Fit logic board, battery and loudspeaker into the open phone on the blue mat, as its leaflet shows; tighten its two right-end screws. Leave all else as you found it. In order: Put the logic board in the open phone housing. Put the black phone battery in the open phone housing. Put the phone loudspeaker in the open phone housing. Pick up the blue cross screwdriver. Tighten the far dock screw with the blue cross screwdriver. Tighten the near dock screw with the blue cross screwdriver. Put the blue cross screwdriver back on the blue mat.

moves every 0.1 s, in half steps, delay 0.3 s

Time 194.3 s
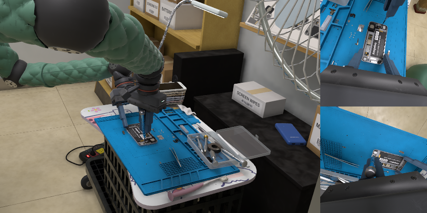C526 R497641499500600500418500558010e465530389 L488651525530574439410499455056e360642607

R498500501500580500500
R498498501500582500500
R498498501500582500500e502508508
R498500501500584500500
R498498501500584500500
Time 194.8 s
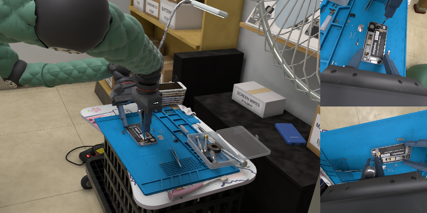C526 R496641499500600500459500591010e466531390 L488651525530574439411499455056e360642607

R498498501500582500500e501512506
R501500502500584500500
R501500502500582500500e501510506
R500498500500582500500
R500498500500582500500e502506508
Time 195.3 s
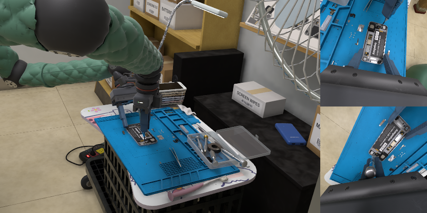C526 R496641500500600500535500594010e466532390 L488651525530574439410499455056e360642607

R500498500500582500500
R503498501500582500500
R502498499500568500500e501510506
R500498500502552499500
R500498500502528499500
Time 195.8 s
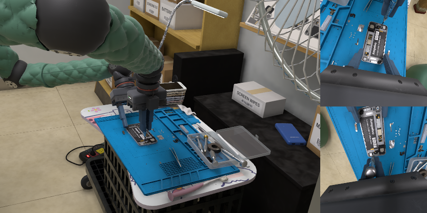C526 R497641500500600500591500542010e466532390 L488651525530574439411499455056e360643607

R499498498500510500500
hold
hold
R499498498500516500500
R499498498500534500500
